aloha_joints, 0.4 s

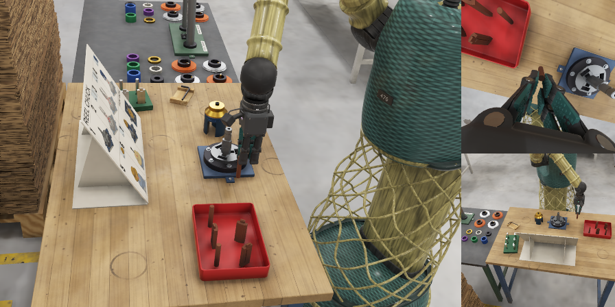R joints 138 5 33 107 -36 -44 70, 679 15 144, -1 0 -100, -34 -94 0, 11. Torso joints 602. Camera 1305 867 906, -45 -67 -58, -86 50 10
[2.417, 0.087, 0.569, 1.863, -0.623, -0.773, 1.224, 0.10, 0.602]

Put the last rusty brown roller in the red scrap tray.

[2.294, -0.049, 0.618, 1.665, -0.592, -0.800, 1.252, 0.00, 0.602]
